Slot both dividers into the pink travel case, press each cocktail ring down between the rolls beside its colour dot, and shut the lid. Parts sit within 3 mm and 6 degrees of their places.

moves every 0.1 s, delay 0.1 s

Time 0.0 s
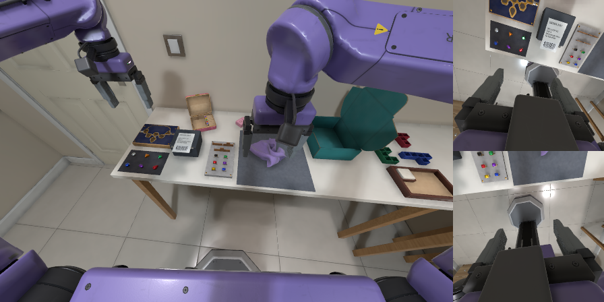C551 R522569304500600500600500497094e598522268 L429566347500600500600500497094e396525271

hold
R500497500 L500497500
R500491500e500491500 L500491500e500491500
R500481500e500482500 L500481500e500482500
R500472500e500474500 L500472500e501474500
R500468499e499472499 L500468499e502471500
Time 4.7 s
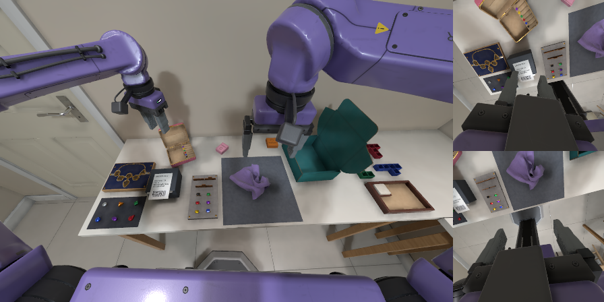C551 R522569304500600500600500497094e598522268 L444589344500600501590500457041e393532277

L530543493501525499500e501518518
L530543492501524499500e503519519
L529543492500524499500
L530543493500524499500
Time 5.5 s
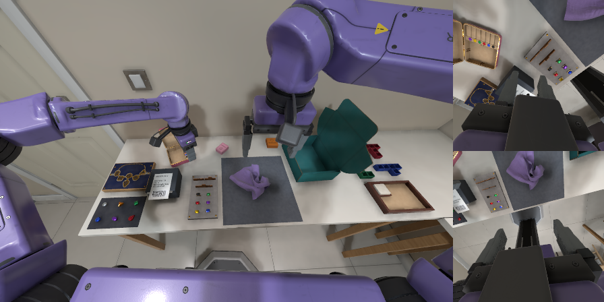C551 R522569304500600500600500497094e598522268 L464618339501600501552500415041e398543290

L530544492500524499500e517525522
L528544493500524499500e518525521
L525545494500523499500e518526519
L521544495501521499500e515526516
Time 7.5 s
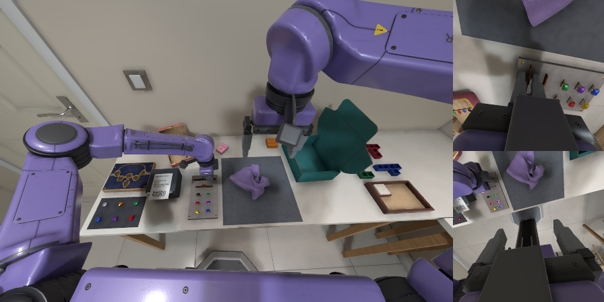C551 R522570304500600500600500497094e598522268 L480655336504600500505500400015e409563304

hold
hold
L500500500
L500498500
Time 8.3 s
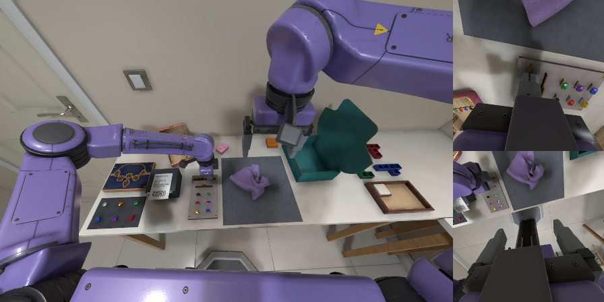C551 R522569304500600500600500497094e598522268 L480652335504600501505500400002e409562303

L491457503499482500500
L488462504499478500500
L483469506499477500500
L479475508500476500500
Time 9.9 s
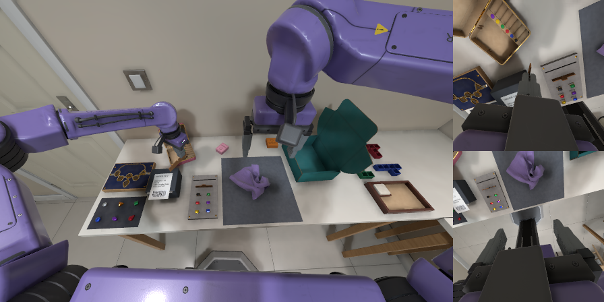C551 R522569304500600500600500497094e598522268 L448630352502600503589500455002e395548290

L478500527500477500500
L479500528500476500500
L480501529501476500500e510504509
L481502529501476500500e511505510
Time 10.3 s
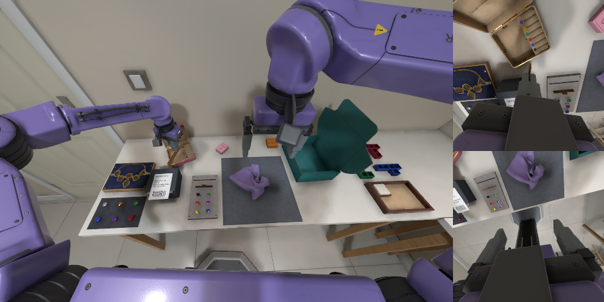C551 R522570304500600500600500497094e598522268 L441630360501600503598500478002e396548292

L482506529501476500500e512509512
L484510528500476500500e514510513
L485516525500476501500e515513514
L487522522500477501500
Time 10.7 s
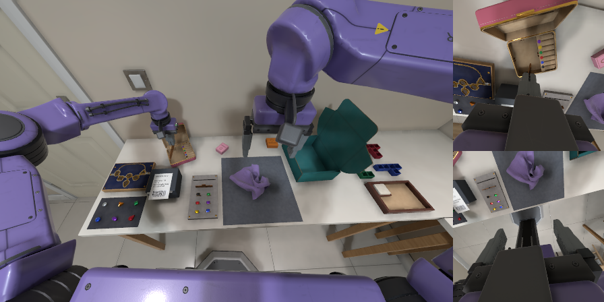C551 R522569304500600500600500497094e598522268 L435632369500600503600500507002e401550296

L490528517501477501500
L492532512501478500500
L496529507501483500500
L498524503501489500500
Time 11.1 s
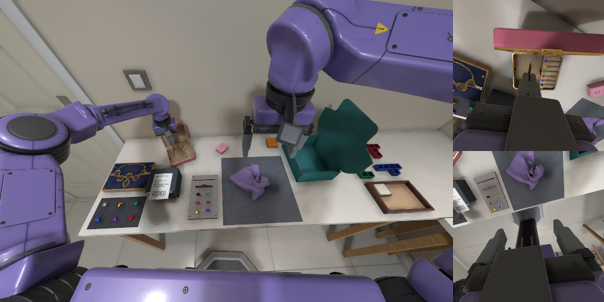C551 R522569304500600500600500497094e598522268 L431640376498600503594501533002e406555300

L500514501
hold
L500502499
hold
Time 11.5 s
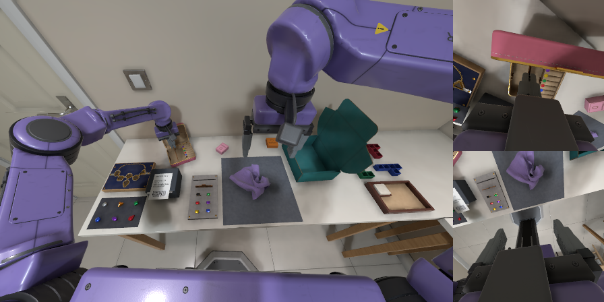C551 R522569304500600500600500497094e598522268 L430646377498600504591500542002e407558302

hold
hold
L500503501
L500506501
L500511501499500499500
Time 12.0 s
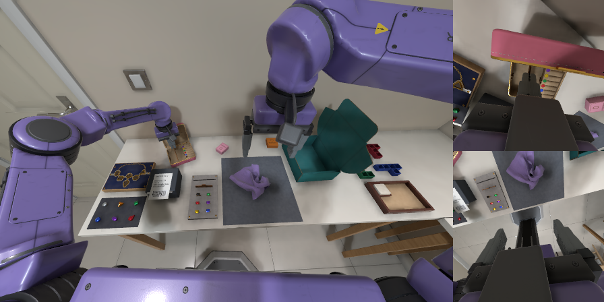C551 R522569304500600500600500497094e598522268 L430647377498600504591500542002e407558302

L500515501
L500516500
L500516500
L500512500
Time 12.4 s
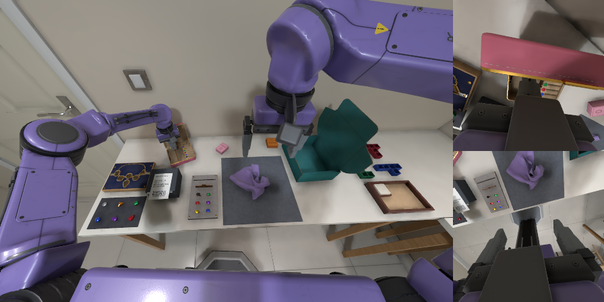C551 R522569304500600500600500497094e598522268 L430651377499600503591500542002e408561303

L500509500
hold
hold
hold
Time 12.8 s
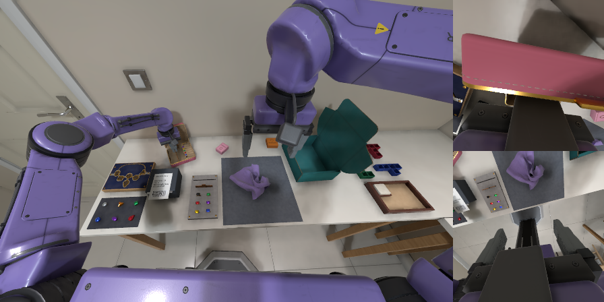C551 R522569304500600500600500497094e598522268 L430655377499600503591500542002e409563303

L500500500500500500511
hold
hold
hold
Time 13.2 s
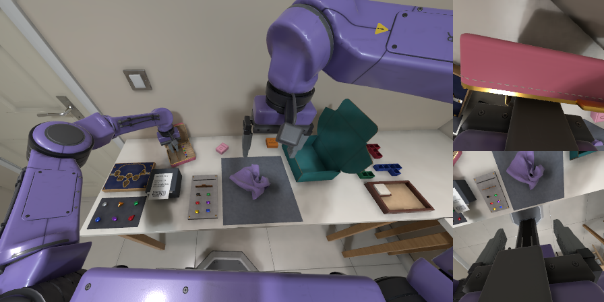C551 R522569304500600500600500497094e598522268 L430655377499600503591500542013e409563303

L500498500
L500490500e496497498
L501479499e494491496
L506464493500502500500
L514454484499505500500
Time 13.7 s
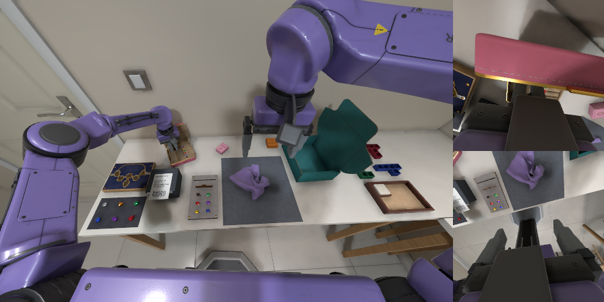C551 R522569304500600500600500497094e598522268 L430651377499600503591500542013e408562303

L524453471499508500500
L534461460499509500521e488465482
L540474452499510500500e489470482
L543484448499510500500e493475485
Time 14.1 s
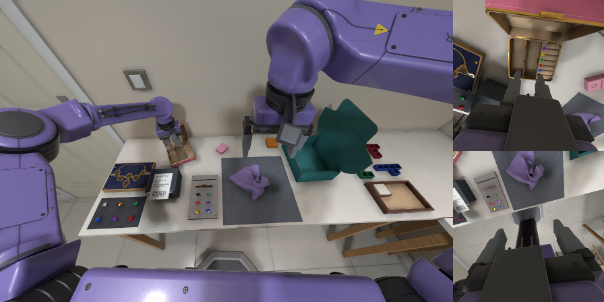C551 R522569304500600500600500497094e598522268 L439637367499600503594500534034e404551298

L545492446498510500500e498479488
L546497445498510500500
L546501445498511499500
L546504445498511499500
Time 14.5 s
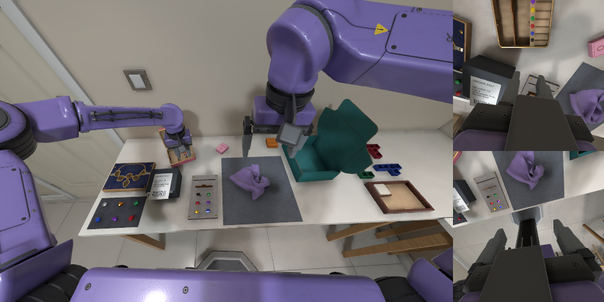C551 R522569304500600500600500497094e598522268 L454633350499600502597501523034e403543293

L545510446499511499500e513491502
L543518449499510500500e517496507
L534529459499509500500
L525537470498508500500
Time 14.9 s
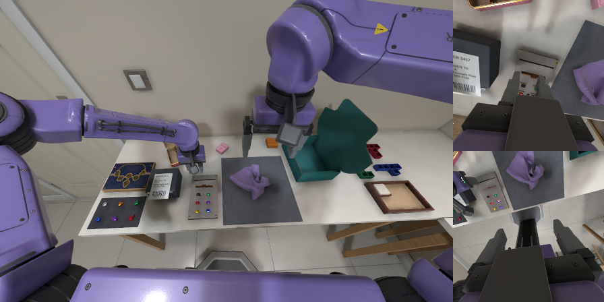C551 R522569304500600500600500497094e598522268 L468637332499600501599500511034e407539293

L514535483
L506528492499503499500
L501516498
hold
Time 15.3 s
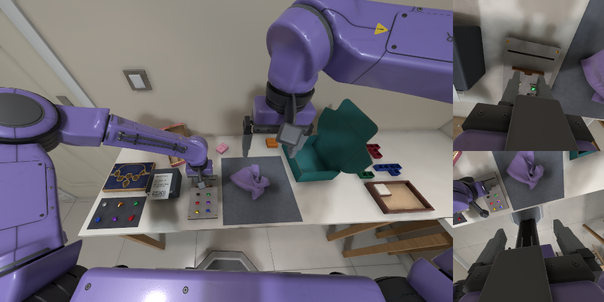C551 R522569304500600500600500497094e598522268 L473648326499600500600501505034e413542298

hold
hold
hold
L500505500500500500493
L500511500e501507504
